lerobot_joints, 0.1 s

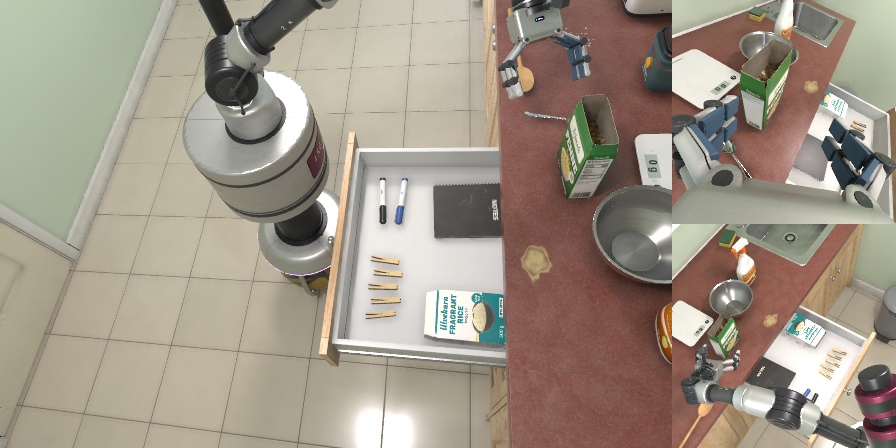R joints -15 53 59 -58 74 -75, 699 -32 330, 28 -77 -58, -94 -35 2, 120. Torso joints 59. Camera 497 -732 1111, -22 43 -88, 98 12 -18
{"j1.pos": -15.4, "j2.pos": 52.7, "j3.pos": 59.4, "j4.pos": -57.7, "j5.pos": 73.9, "j6.pos": -75.2, "grip.pos": 100, "t1.pos": 58.8}

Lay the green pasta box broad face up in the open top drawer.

{"j1.pos": -14.5, "j2.pos": 57.3, "j3.pos": 47.7, "j4.pos": -57.0, "j5.pos": 73.6, "j6.pos": -83.5, "grip.pos": 100, "t1.pos": 58.7}
